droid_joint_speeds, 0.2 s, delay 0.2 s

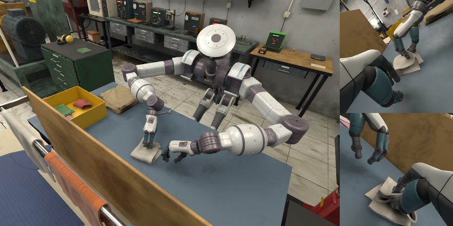R joints 118 45 -87 117 34 -56 64, 793 -24 43, 31 13 -94, 86 38 34, 0, tips 23 49 153, 33 67 155, 6 66 154. L joints 123 54 -87 98 112 -44 -32, 806 147 65, 10 -22 -97, -41 88 -24, 25, tips 21 -36 153, 30 -80 155, 6 -81 154. Torso joints 266. Base. Camera 1312 462 825, -65 -45 -61, -60 80 5

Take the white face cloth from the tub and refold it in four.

[-0.07, -0.01, 0.03, 0.05, -0.17, -0.09, 0.15, 1.00, 0.000, 0.000, 0.000, 0.000, 0.000, 0.000, 0.000, 0.000, 0.000, 0.00, 0.00, 0.00, 0.00, 0.00, 0.00, 0.00, 0.79, 0.000, 0.000, 0.000, 0.000, 0.000, 0.000, 0.000, 0.000, 0.000, 0.000, 0.000, 0.000, 0.00]
